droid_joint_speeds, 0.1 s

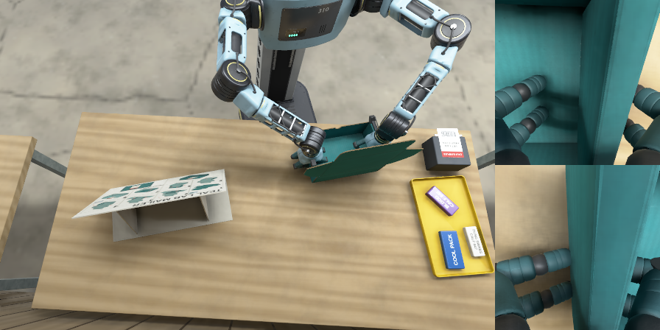R joints 99 18 -120 81 109 -58 -35, 512 -48 785, 0 14 -99, 1 99 14, 5, tips 19 -11 106, 19 10 105, -19 9 106, -19 -11 106. L joints 102 35 -122 89 101 -66 -40, 512 186 789, 0 2 -100, -2 100 2, 60, tips 19 39 122, 19 -38 122, -19 -39 122, -19 39 122. Torso joints 608. Base. Camera 839 -349 1857, -32 6 -95, 19 98 0

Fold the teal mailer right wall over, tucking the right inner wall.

[0.04, -0.32, -0.07, -0.24, -0.06, -0.35, 0.12, 1.00, 0.000, 0.000, 0.000, 0.000, -0.011, -0.001, 0.000, -0.011, 0.000, 0.000, 0.000, 0.000, 0.00, 0.00, 0.00, 0.00, 0.00, 0.00, 0.00, 0.48, 0.000, 0.000, 0.000, 0.000, -0.012, 0.001, 0.000, 0.000, 0.000, 0.000, 0.000, 0.000, 0.000, 0.000, 0.000, 0.00]
